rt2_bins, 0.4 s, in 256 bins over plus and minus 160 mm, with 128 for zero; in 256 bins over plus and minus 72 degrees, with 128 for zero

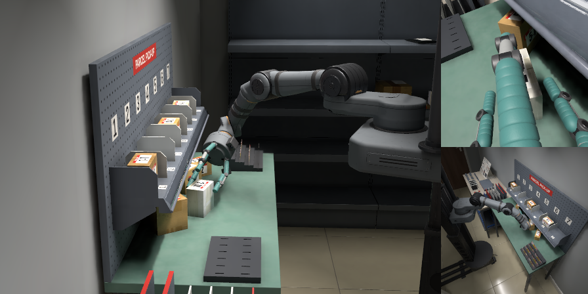R 611 108 94, -9 93 -35, 84 26 47, 85. Camera -175 1602 706, 42 -86 -29, -90 -43 -1

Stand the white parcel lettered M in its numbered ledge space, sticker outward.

0 127 143 122 128 128 128 85
